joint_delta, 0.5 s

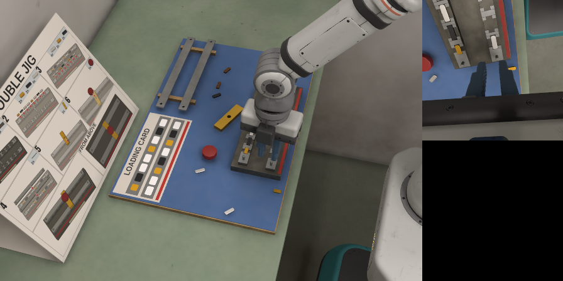R joints -7 8 132 0 39 100, 418 42 85, 1 0 -100, -100 6 -1, 18. Torso joints 429. Camera 269 738 991, 23 -59 -77, -94 -33 -3

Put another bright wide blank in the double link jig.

R453524471504507645500
